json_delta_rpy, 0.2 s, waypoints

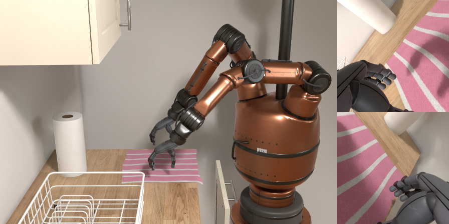R 505 -239 960, 0 0 -100, 75 -66 0, 60, tips 12 3 104, 18 75 105, 4 76 105, -11 76 102. L 667 -63 966, 2 -1 -100, -75 66 -2, 60, tips 13 -3 105, 18 -76 105, 3 -76 105, -10 -76 102. Camera 1668 1024 1694, -65 -68 -33, -72 69 -1

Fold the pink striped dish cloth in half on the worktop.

{"right": {"position": {"x": 1.7, "y": -1.8, "z": -7.5}, "rotation": {"roll": 0.4, "pitch": 0.3, "yaw": -0.4}, "thumb": {"thumb_x": -0.4, "thumb_y": 0.0, "thumb_z": 0.0}, "index": {"index_x": 0.0, "index_y": -1.2, "index_z": -0.1}, "middle": {"middle_x": 0.0, "middle_y": 0.1, "middle_z": -0.1}, "ring": {"ring_x": 0.1, "ring_y": -0.3, "ring_z": 0.0}}, "left": {"position": {"x": 2.1, "y": -5.6, "z": -8.9}, "rotation": {"roll": -0.1, "pitch": 0.3, "yaw": -0.4}, "grip": 0.75, "thumb": {"thumb_x": 0.1, "thumb_y": 0.3, "thumb_z": 0.0}, "index": {"index_x": 0.0, "index_y": -0.2, "index_z": 0.0}, "middle": {"middle_x": 0.0, "middle_y": -0.7, "middle_z": 0.0}, "ring": {"ring_x": 0.0, "ring_y": 0.5, "ring_z": 0.1}}}
